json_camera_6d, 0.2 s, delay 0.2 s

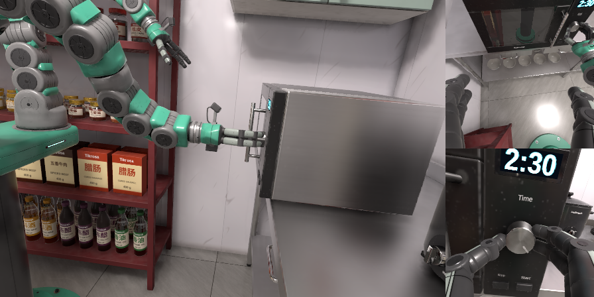R 90 -26 702, 99 11 -6, -7 9 -99, 31, tips 0 -25 144, 12 23 145, -12 23 145. L -163 -312 955, 60 80 6, -26 27 -93, 126, tips 0 75 145, 12 -74 147, -12 -74 147. Camera 1123, 9 -96 -28
{"right": {"position": [0.090, -0.026, 0.702], "rotation": [0.102, -0.990, -0.102, -0.073, 0.095, -0.993], "gripper": 0.031, "thumb": [0.000, -0.025, 0.144], "index": [0.012, 0.023, 0.145], "middle": [-0.012, 0.023, 0.145]}, "left": {"position": [-0.163, -0.312, 0.955], "rotation": [0.759, -0.535, -0.370, -0.263, 0.268, -0.927], "gripper": 0.126, "thumb": [0.000, 0.075, 0.145], "index": [0.012, -0.074, 0.147], "middle": [-0.012, -0.074, 0.147]}}

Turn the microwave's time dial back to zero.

{"right": {"position": [0.089, -0.025, 0.701], "rotation": [0.126, -0.771, 0.624, 0.015, -0.628, -0.778], "gripper": 0.016, "thumb": [0.000, 0.000, 0.135], "index": [0.012, 0.006, 0.140], "middle": [-0.012, 0.006, 0.140]}, "left": {"position": [-0.163, -0.312, 0.955], "rotation": [0.759, -0.535, -0.370, -0.264, 0.267, -0.927], "gripper": 0.126, "thumb": [0.000, 0.075, 0.145], "index": [0.012, -0.074, 0.147], "middle": [-0.012, -0.074, 0.147]}}
